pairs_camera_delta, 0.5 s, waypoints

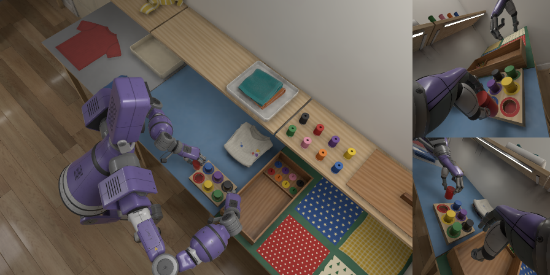R 103 301 1487, 1 35 94, 20 -92 34, 52, tips 15 13 124, 24 80 125, 6 80 126, -10 41 66. L -49 125 1644, 24 48 84, -96 0 28, 35, tips 15 -20 125, 24 -70 125, 6 -70 125, -10 -43 56. Base. Camera 2353, 1 -47 -88

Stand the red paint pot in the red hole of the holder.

R: position x=+14 y=+17 z=-11 rotation rx=-0.2 ry=+1.4 rz=+1.6 grip=-1 thumb thumb_x=+0 thumb_y=+0 thumb_z=+0 index index_x=+0 index_y=+0 index_z=+0 middle middle_x=+0 middle_y=+0 middle_z=+0 ring ring_x=+0 ring_y=+0 ring_z=+0 | L: position x=+8 y=+54 z=+11 rotation rx=-0.7 ry=+1.1 rz=+2.3 grip=-15 thumb thumb_x=+1 thumb_y=-12 thumb_z=-2 index index_x=+0 index_y=+6 index_z=-1 middle middle_x=+0 middle_y=+4 middle_z=-1 ring ring_x=+0 ring_y=+0 ring_z=+0 | base forward=+0 left=+0 turn_left=+0.0
